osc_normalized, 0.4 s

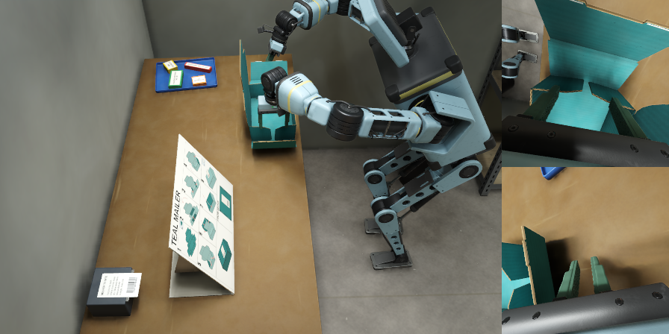R 598 -328 48, 42 27 -87, -1 -95 -30, 20. L 589 86 88, 2 -2 -100, 100 1 2, 83. Base. Camera 658 1433 1323, 1 -68 -74, -100 2 -4

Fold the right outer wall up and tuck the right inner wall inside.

[0.024, 0.369, 0.027, 0.248, -0.010, 0.009, 0.56, 0.000, 0.000, 0.000, 0.000, 0.000, 0.000, -0.52, 0.000, 0.000, 0.000]
